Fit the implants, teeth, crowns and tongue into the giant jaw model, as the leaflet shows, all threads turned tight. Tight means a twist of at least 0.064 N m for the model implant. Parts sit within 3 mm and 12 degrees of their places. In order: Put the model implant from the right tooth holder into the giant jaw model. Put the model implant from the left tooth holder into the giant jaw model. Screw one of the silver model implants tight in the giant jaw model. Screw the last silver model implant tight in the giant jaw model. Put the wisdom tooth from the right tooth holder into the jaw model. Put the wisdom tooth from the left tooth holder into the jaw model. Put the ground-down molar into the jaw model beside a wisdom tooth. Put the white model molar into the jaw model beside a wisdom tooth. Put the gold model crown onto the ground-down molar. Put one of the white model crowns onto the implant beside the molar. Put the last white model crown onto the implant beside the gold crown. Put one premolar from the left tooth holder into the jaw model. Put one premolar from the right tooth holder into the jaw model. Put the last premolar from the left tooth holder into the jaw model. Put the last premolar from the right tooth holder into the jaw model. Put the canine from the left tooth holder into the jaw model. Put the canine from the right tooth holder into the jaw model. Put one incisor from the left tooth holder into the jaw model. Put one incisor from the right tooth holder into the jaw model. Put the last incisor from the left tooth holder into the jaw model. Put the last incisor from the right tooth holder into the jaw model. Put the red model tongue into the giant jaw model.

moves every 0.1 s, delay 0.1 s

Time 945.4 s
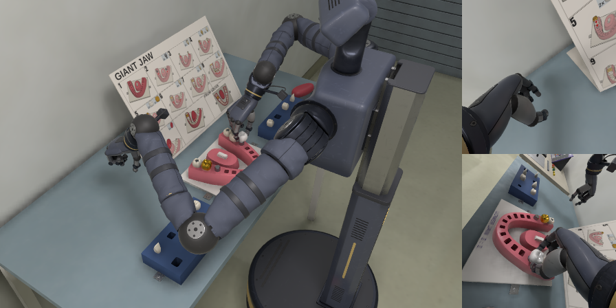C542 R511726530500600500425500434016t515525624i515567626m506545563r490543556l478542551e559673621 L425717484500600500587500451020t515478624i515429625m507457574r490460566l479461560e483695406

R499506498500503500500
R499508499501502500500
R500508500
R500508500
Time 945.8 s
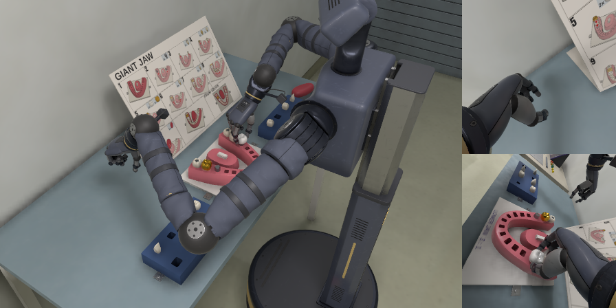C542 R511729529501600500423501436016t515525624i515567626m506545563r490543556l478542551e558675620 L425717484500600500587500451020t515478624i515429625m507457574r490460566l479461560e483695406

R501508500
hold
R500501501
hold
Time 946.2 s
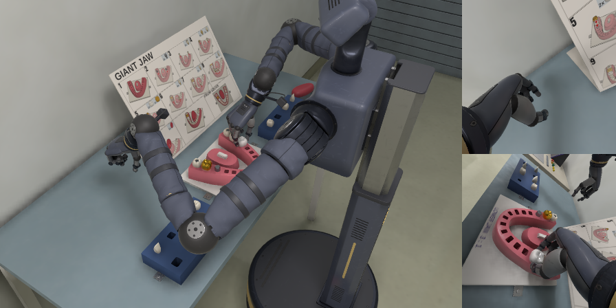C542 R511731529500600500423501436016t515525624i515567626m506545563r490543556l478542551e558677620 L425717484500600500587500451020t515478624i515429625m507457574r490460566l479461560e483695406

R500500500
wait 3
Rt500504499i500495499
Rt500499500i500499500
R500500500500499500500t500499500i500502500
R500498500t500498500i500503500
R500488500t500497500i500504500
